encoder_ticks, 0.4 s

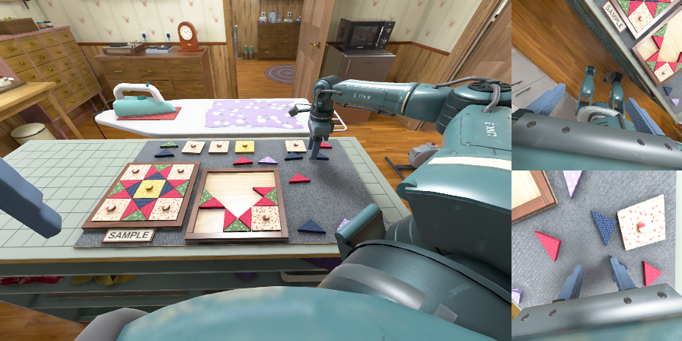R joints 102 78 -111 84 -84 83 -46, 418 -517 66, -4 3 -100, 77 -64 -5, 49. L joints 146 37 -101 120 -40 90 -101, 269 106 332, 0 0 -100, 0 -100 0, 110. Torso joints 396. Base. Head -35 43. Camera 97 -48 469, 60 -42 -68, -58 -82 0
3206,2940,785,3002,1087,2994,1524,49,3709,2465,904,3414,1594,3070,901,110,396,0,0,2048,1648,2537

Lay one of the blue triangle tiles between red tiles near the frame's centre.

3166,2932,791,2882,1088,2946,1424,49,3709,2465,905,3414,1594,3071,901,110,396,0,0,2048,1649,2537
